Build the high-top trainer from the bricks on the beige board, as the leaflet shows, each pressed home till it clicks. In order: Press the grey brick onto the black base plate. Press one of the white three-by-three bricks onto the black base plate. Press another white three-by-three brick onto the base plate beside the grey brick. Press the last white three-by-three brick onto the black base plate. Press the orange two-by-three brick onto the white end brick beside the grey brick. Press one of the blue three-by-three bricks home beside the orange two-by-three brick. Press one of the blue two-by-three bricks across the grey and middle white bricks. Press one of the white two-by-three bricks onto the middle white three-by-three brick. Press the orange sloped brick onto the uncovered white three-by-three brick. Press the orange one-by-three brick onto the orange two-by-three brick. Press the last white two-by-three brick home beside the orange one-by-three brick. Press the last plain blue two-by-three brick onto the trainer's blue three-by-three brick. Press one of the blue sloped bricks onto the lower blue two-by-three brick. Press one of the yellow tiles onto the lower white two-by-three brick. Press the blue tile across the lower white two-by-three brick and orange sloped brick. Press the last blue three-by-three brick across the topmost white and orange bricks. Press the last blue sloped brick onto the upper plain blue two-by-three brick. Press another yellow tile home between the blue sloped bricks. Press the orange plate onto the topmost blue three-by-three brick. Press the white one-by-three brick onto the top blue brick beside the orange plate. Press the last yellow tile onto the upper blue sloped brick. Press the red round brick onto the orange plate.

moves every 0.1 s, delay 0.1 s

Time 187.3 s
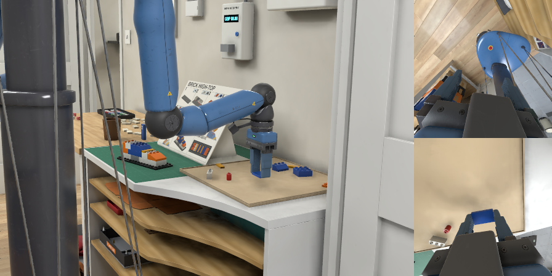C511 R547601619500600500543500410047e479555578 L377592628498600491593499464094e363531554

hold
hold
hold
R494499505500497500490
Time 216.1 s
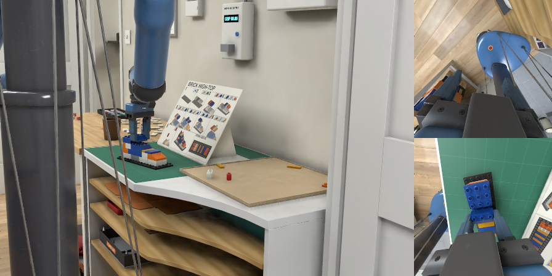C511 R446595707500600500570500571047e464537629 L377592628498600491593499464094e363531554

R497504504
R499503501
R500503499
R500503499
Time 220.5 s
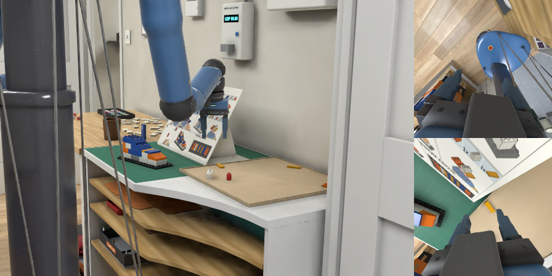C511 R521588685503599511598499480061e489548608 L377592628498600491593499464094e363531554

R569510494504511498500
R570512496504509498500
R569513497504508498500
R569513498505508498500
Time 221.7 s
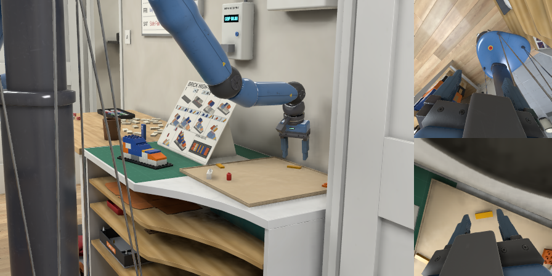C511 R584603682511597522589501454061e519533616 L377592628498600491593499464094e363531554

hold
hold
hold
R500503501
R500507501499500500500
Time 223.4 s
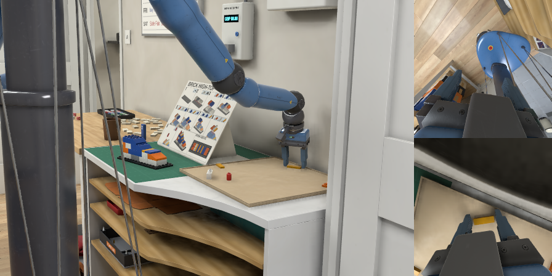C511 R584611683511597521589500455053e521530619 L377592628498600491593499464094e363531554

hold
R500500500500500500497
hold
R500500500500500500497
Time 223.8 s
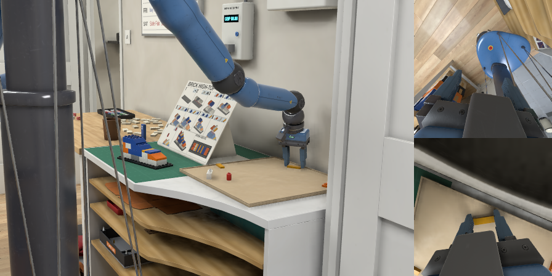C511 R584611683511597521589500455047e521530619 L377592628498600491593499464094e363531554

hold
hold
R500499500500500500496
R500497500500501500509
R500494500
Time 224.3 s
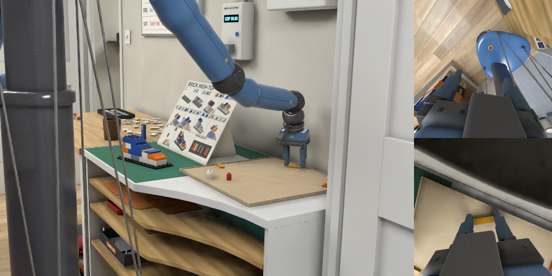C511 R584610683511597521589500454047e521530618 L377592628498600491593499464094e363531554

R500488500
R500483500
R500482500
R500483500
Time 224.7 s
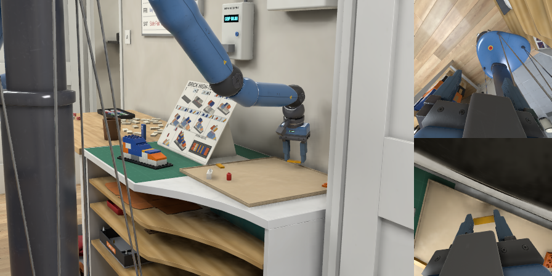C511 R584604683511597521589500454047e520532617 L377592628498600491593499464094e363531554

R500487500
R500491500
hold
hold
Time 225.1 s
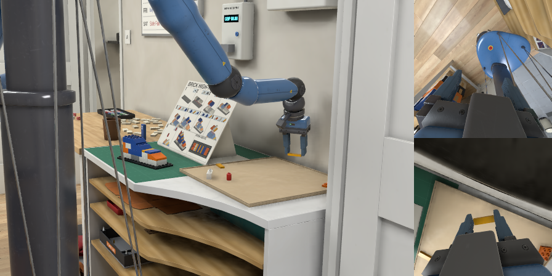C511 R584600683511597521589500454047e519533617 L377592628498600491593499464094e363531554

hold
hold
R492498500500503500490
R482497499500507501500
R468497499499513502500
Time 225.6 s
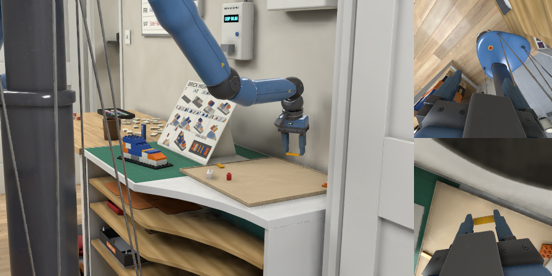C511 R580599683512597520586500449047e516535615 L377592628498600491593499464094e363531554

R455495500499519503500
R442494499499524504500
R434493499499527504500
R432493499498528504500
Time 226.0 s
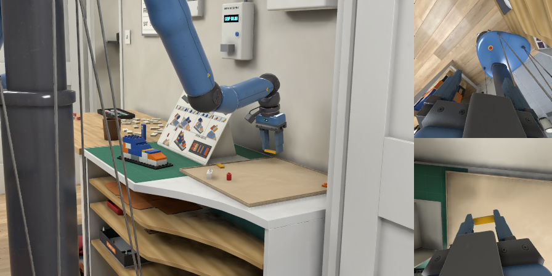C511 R557596682513598515564503423047e501545610 L377592628498600491593499464094e363532554

R432493499498529504500
R431493499499529503500
R431493499499529502500
R432493501499529502500
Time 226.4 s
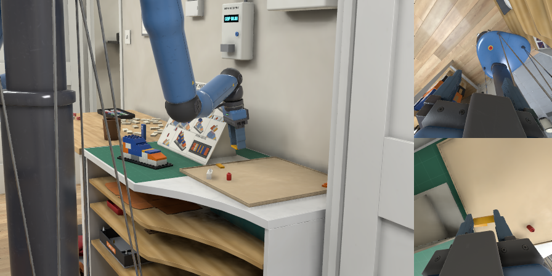C511 R527593681515599507525503403047e487550605 L377592628498600491593499464094e363532554

R432493504499528501500
R433494510498527501500
R435495515498527500500
R436495521498526499500
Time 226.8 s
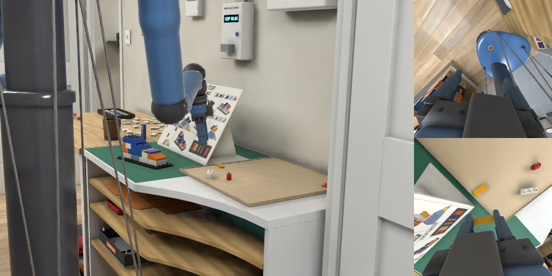C511 R501591684516599500488502401047e481550605 L377592628498600492593499464094e363532554

R436496525498525499500
R436496527498524498500
R437496527498524497500
R442498524499522497500
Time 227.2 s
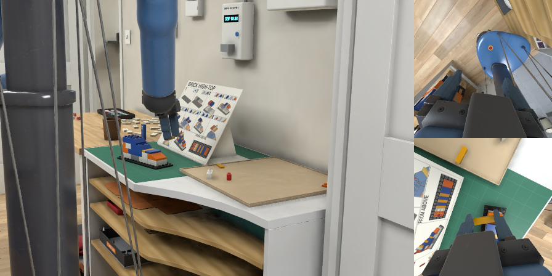C511 R473589694518598491452500412047e472545618 L377592628498600491593499464094e363531554

R450502521499519498500
R463506515499514499500
R476509510500509499500
R489510505501505500500
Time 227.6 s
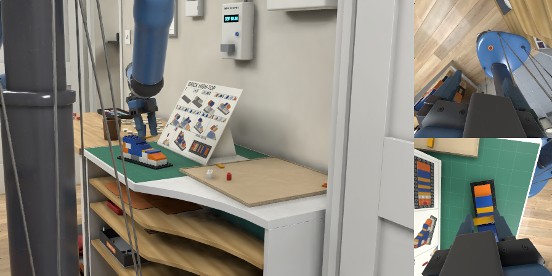C511 R453591702519597484431501428047e461533633 L377592628498600491593499464094e363531554

R497509502
R500505501500500500500
hold
hold
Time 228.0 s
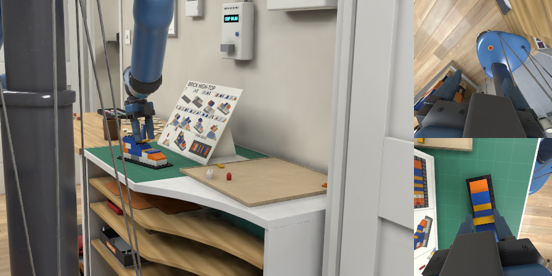C511 R452594702518597484430501429047e461532634 L377592628498600491593499464094e363531554

hold
hold
hold
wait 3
R498502502500500501500
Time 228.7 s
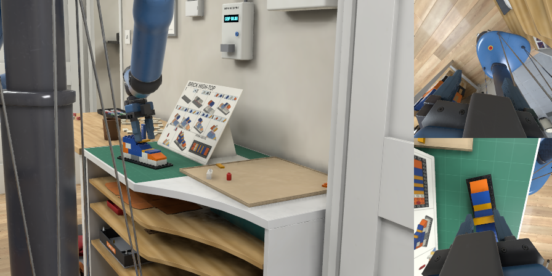C511 R452594702518597484430501429047e461533634 L377592628498600491593499464094e363531554

R496504504
R497504504500500501500
R499503501
R500503500
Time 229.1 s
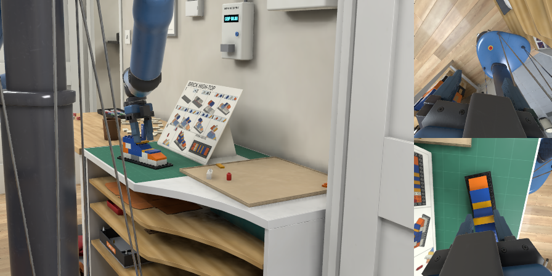C511 R451595703517597483430500429047e460531636 L377592628498600491593499464094e363531554

R500503500
hold
hold
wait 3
R500503500
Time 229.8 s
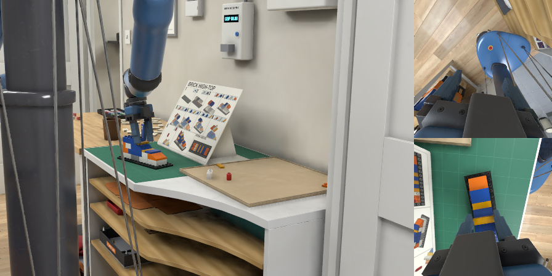C511 R451596703517597484430500429047e460531636 L377592628498600491593499464094e363531554

R500505500
R500507500
R501508499
R501508499
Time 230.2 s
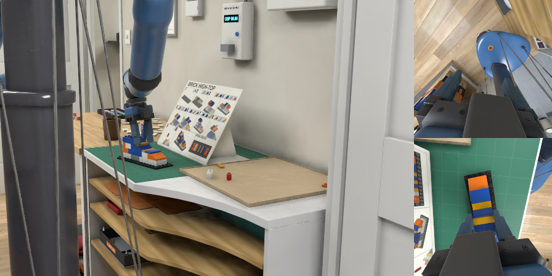C511 R451597703517597484430501429047e460531636 L377592627498600492593499464094e363531554

R501510499499500500500
hold
hold
hold
hold
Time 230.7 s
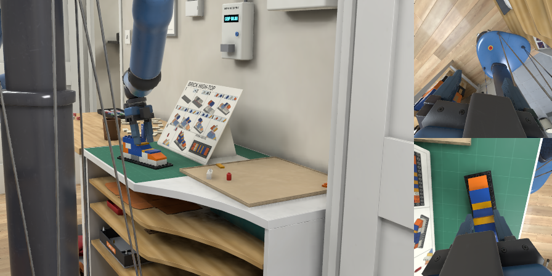C511 R451597703518597484430501429047e460530637 L377592627498600492593499464094e363531554

hold
R501504499
R500499500499500500511
R500498500
hold
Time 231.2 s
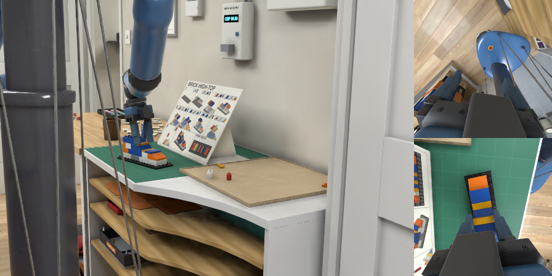C511 R451597704518597483430500429047e460531636 L377592628498600491593499464094e363532554

hold
hold
hold
R500500500
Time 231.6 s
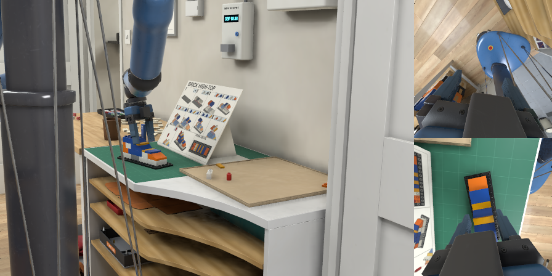C511 R451596703518597483430500429058e460531636 L377592628498600492593499464094e363531554

R500497500
R502493499
R510489495501500501500
R519488489
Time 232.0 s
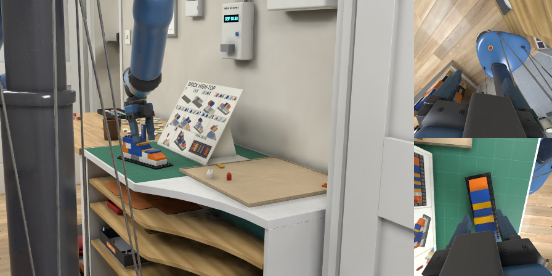C511 R453593703517597484430500429058e461532635 L377592628498600491593498464094e363531554

R532493482501500501500
R544497477501500501503
R553501472501500502500
R557503469501500502500
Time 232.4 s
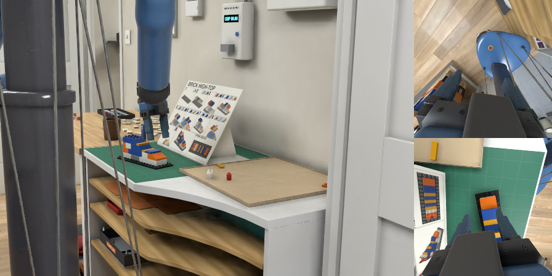C511 R467591695515598485430500429058e468539626 L377592628498600491593498464094e363531554

R558504468502500501500
R558504469502500501500
R559505469501500502500
R558505469501499502500
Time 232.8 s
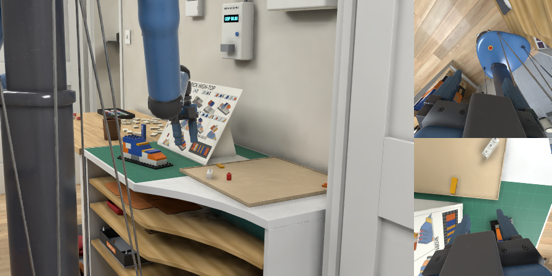C511 R493593682512599488430500429061e478548612 L377592628498600491593498464094e363531554

R558505469502499501500
R559504469502500501500
R559504469501500501500
R558504469501500501500
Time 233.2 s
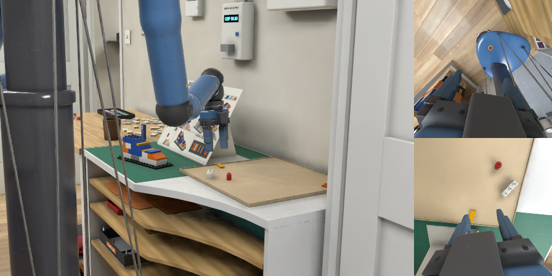C511 R522595667508599491430500428061e486551600 L377592628498600491593499464094e363531554

R558505469502500501500
R558504469502500501500
R559504469501500501500
R559504470501500502500
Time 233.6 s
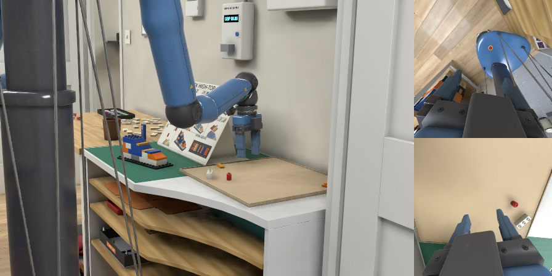C511 R545596655506600494430500428061e491551597 L377592628498600491593498464094e363531554

R559504470502499502500
R559504469502499501500
R559504469502500501500
R559504469502500501500
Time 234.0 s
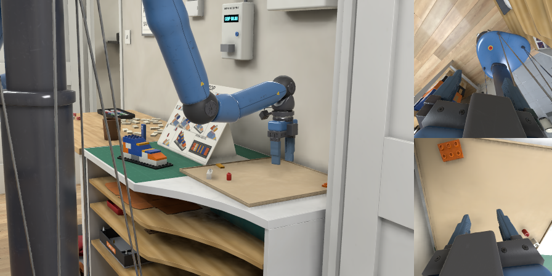C511 R573599640502600497431500428061e506547597 L377592628498600491593498464094e363531554

R557504470502500501500
R553505473501500501500
R544507478501500501500
R532508484
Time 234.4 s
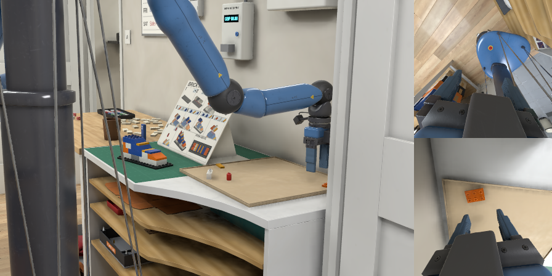C511 R596601629500600500431499428061e523539597 L377592628498600491593499464094e363531554

R518508491
R508506497
R502503500
hold
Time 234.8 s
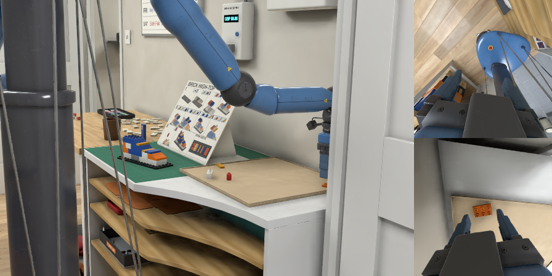C511 R601604626500600500431500428061e527536597 L377592628498600491593499464094e363531554

hold
R500500500
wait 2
R500503500
R500507500501501500500
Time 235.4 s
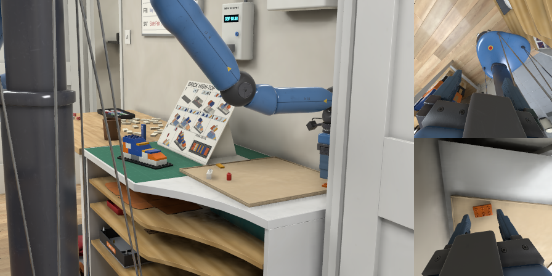C511 R601604626500600500431500428061e527536597 L377592628498600491593499464094e363531554

R501512500
R501515500
R500513500
R500508500
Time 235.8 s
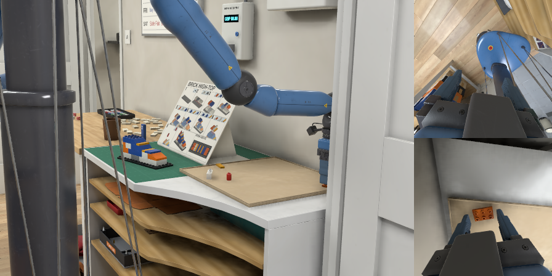C511 R601609626500600501430500428061e528535597 L377592628498600491593499464094e363531554

R500503500
hold
R500499500500500500497
R500500500500500500496
hold
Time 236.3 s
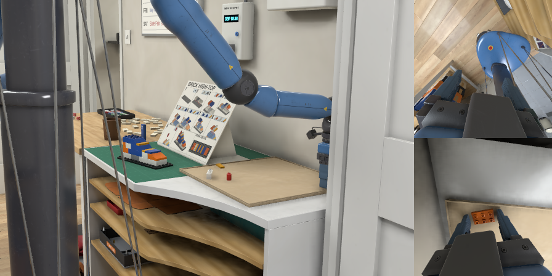C511 R601611626500600501430500428061e529535597 L377592628498600491593499464094e363531554

hold
hold
R500499500500500500497
hold
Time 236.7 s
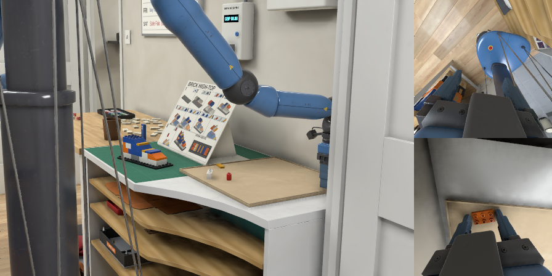C511 R601612626500600501430500428054e529535597 L377592628498600491593499464094e363531554

R500499500500500500497
hold
R500500500500500500497
hold
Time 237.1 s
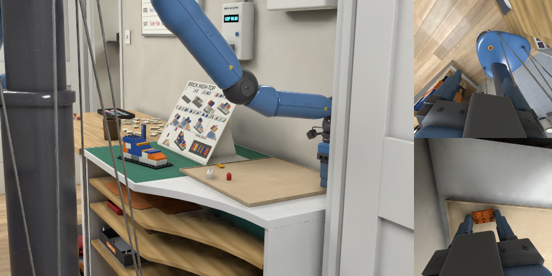C511 R601611626500600501430500428048e529535597 L377592628498600491593499464094e363531554

R500500500500500500497
hold
hold
R500499500500500500496
R500497500500500500509
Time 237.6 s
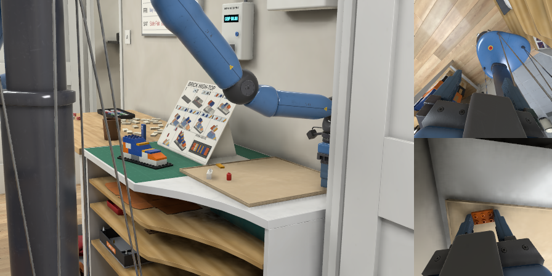C511 R601611626500600501430500428047e529534597 L377592628498600491593499464094e363531554

R500494500
R499488499
R500483499
R500482500
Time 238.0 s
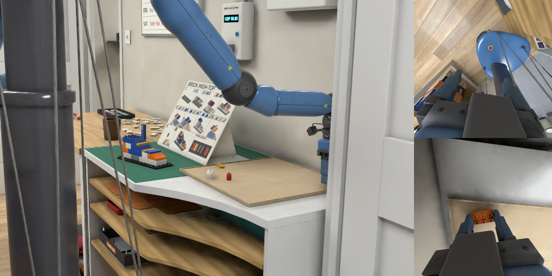C511 R601606626500600501430501428047e528536597 L377592628498600491593499464094e363531554

R499483500
R499487500
R500492500
R501496500
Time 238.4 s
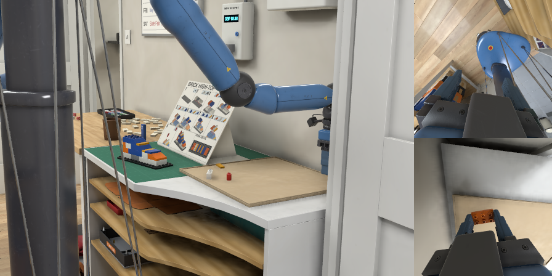C511 R601601626500600501430500428047e527536597 L377592628498600491593499464094e363531554

hold
hold
hold
R493499504500497500490
R485498509500492500500
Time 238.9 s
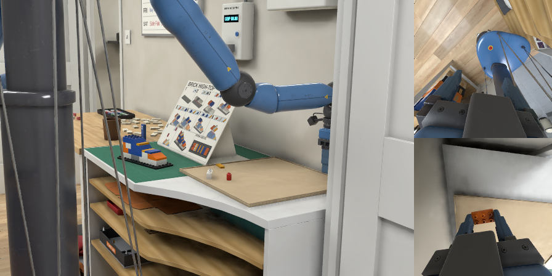C511 R601600626500600501430500428047e526537597 L377592628498600491593499464094e363531554

R473496516500485500500
R461495522500479500500
R451495528500473500500
R445494531500470500500
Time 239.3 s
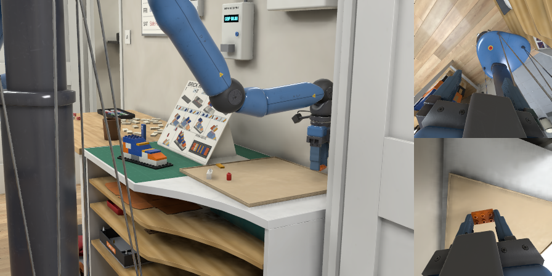C511 R590599633500600501447501415047e518542597 L377592628498600491593499464094e363531554

R443493533500469500500
R442494533500468501500
R442494533500468501500
R442494533500468501500
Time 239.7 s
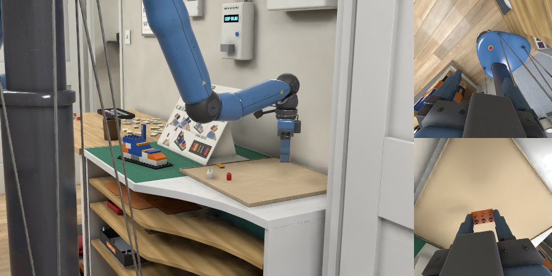C511 R562596648501600500497500400047e499549597 L377592628498600491593499464094e363531554

R442494534500468501500
R442494534500468501500
R442493534500468500500
R443493534500468500500
